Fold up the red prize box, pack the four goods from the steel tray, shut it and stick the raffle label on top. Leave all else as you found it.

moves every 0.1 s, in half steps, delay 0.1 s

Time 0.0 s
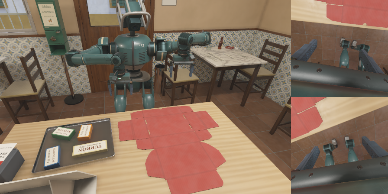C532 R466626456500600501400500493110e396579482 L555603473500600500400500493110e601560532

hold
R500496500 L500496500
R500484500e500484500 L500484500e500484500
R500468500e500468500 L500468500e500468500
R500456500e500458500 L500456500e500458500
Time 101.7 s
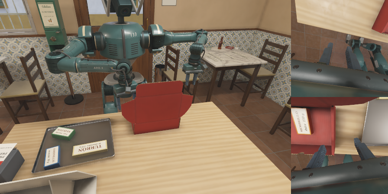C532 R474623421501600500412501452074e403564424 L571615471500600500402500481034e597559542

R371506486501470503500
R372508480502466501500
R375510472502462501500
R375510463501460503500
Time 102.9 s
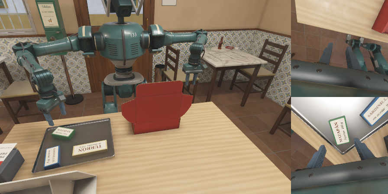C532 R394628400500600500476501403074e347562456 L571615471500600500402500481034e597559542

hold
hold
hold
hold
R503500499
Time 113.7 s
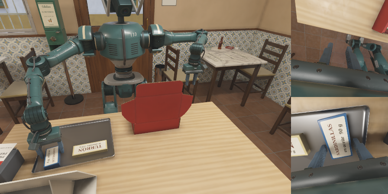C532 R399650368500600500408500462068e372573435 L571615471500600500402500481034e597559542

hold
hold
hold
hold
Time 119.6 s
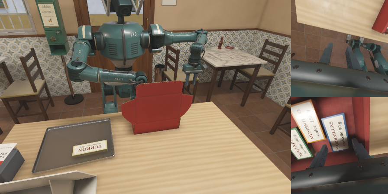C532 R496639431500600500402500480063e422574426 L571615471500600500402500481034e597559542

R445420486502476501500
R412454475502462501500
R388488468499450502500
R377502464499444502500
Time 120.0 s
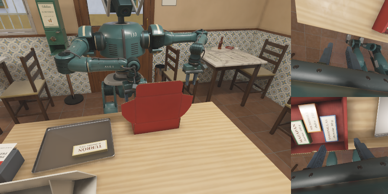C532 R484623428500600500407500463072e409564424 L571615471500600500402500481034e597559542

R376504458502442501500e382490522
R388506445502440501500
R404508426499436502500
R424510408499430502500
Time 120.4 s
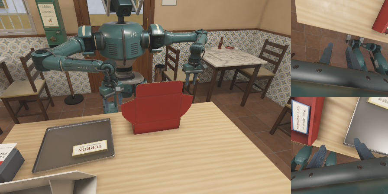C532 R458623418501600500432501427072e384562428 L571615471500600500402500481034e597559542

R440510394499428502500
R448510385499426502500
R451510382499426502500
R451510382499426502500e525500489
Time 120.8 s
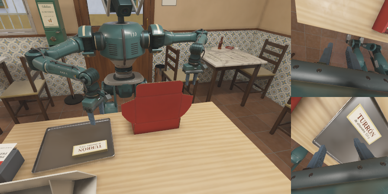C532 R443626396500600500479500402072e377563431 L571615471500600500402500481034e597559542

R455510392499432502500e533500487
R475506434497458501500e525498489
R493502477e509502496
R500500496497498501500e504502498
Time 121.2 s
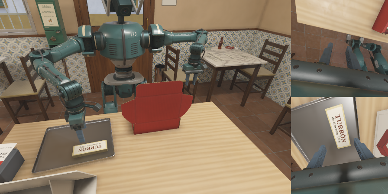C532 R434628375500600501525501403072e383563428 L571615471500600500402500481034e597559542

hold
hold
hold
hold
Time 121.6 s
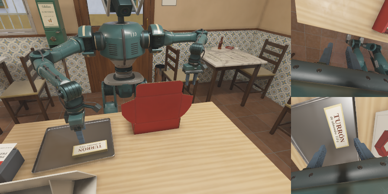C532 R434628374500600500526500403072e383564428 L571615471500600500402500481034e597559542

R510540503500500500494
R515580506
R511582504
R506564501
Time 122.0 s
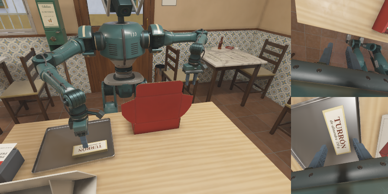C532 R436639375500600500526500403066e385568428 L571615471500600500402500481034e597559542

R502552501
R502546501
R500526500
R500508500
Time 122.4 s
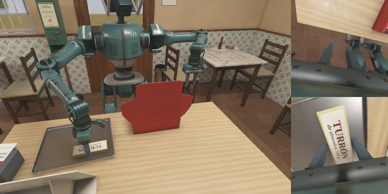C532 R437650376500600500526500403066e387574428 L571615471500600500402500481034e597559542

hold
R500500500500500500476
hold
hold
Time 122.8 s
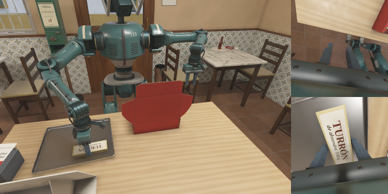C532 R437650376500600500526500403059e387575428 L571615471500600500402500481034e597559542

hold
hold
hold
R500474500e494480499
R503446502e489468498
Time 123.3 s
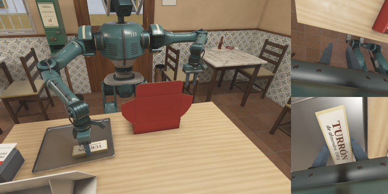C532 R437650376500600500526500403055e387575428 L571615471500600500402500481034e597559542

R521424508e496462495
R537420515
R549420527
R552426542
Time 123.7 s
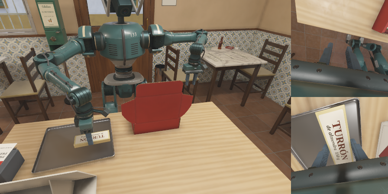C532 R442633378500600500526500403055e387567427 L571615471500600500402500481034e597559542

R542448574
R529472604500502500500e469480509
R519486616500504500500
R520494619503504499500
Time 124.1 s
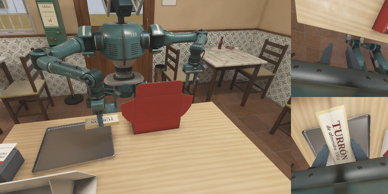C532 R451623396500600499525499403055e384562428 L571615471500600500402500481034e597559542

R537500610503504499500
R559502596
R589504569
R608506541502502501500e601502474
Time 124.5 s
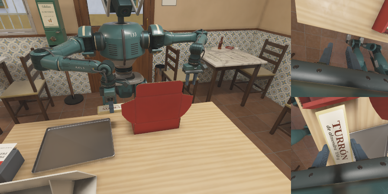C532 R461623418500600499523499403055e385562428 L571615471500600500402500481034e597559542

R617506523e612500481
R619506515499502497500
R621506512
R621506512
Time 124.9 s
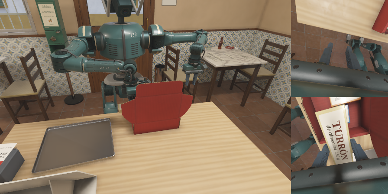C532 R487624424500600500521500402055e409563424 L571615471500600500402500481034e597559542

R621506512
R612504511498502499500e611502529
R570502507e568500522
R523500500e521500508
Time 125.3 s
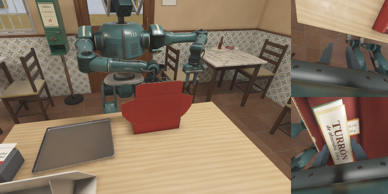C532 R511626427499600500520500402055e435565428 L571615471500600500402500481034e597559542

R499500497501500498500e498498499
hold
hold
R501536498
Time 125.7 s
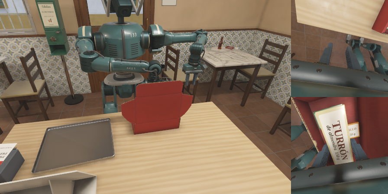C532 R512626426500600500520500402055e438564429 L571615471500600500402500481034e597559542

R499572497
R498570499
R501552498
R502540501
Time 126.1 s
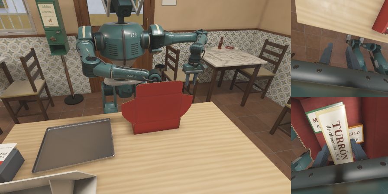C532 R512639426500600500520500402055e438571430 L571615471500600500402500481034e597559542

R500530500500500500510
R500516500500500500507
hold
R500502500
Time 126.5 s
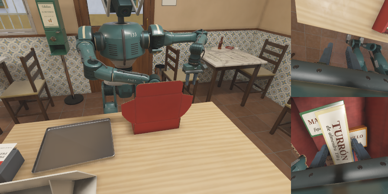C532 R512644426500600500520500402062e439574431 L571615471500600500402500481034e597559542

hold
hold
R498458503
R496418507e488452488
R489402507e480442486
